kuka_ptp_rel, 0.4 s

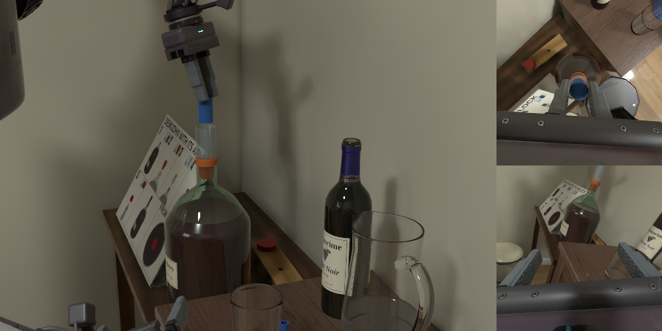R joints 5 50 -30 76 -70 53 145, 364 -184 207, 7 100 -7, 91 -3 41, 110. L joints 129 66 -113 133 -76 7 -46, 417 213 435, 28 -12 -95, -40 -92 -1, 26. Torso joints 820. Base. Camera 538 -971 697, -4 95 -32, 100 4 0

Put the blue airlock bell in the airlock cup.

L: PTP_REL {A1 -2.89, A2 0.21, A3 -1.29, A4 0.27, A5 2.02, A6 -3.56, A7 -0.42}
L: GRIP(23.4)
